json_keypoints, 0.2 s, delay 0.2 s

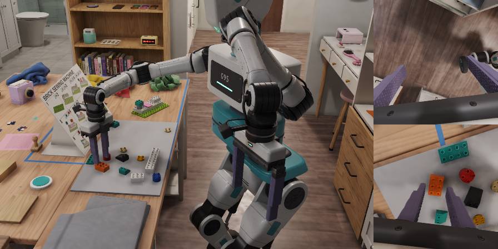R 548 -230 62, 0 0 -100, -84 -54 0, 43. L 355 471 287, 0 0 -100, 0 -100 0, 128. Base. Camera 838 1064 861, -41 -79 -45, -89 45 1
{"right": {"points": [547.9, -230.4, 182.3, 574.5, -213.0, 62.4, 521.1, -247.0, 62.3]}, "left": {"points": [354.5, 470.8, 406.7, 354.4, 396.9, 286.6, 354.7, 544.9, 286.8]}, "base": [0.0, 0.0, 0.000]}

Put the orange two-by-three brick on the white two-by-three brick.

{"right": {"points": [547.7, -230.4, 162.8, 574.3, -213.1, 42.9, 520.9, -247.1, 42.8]}}
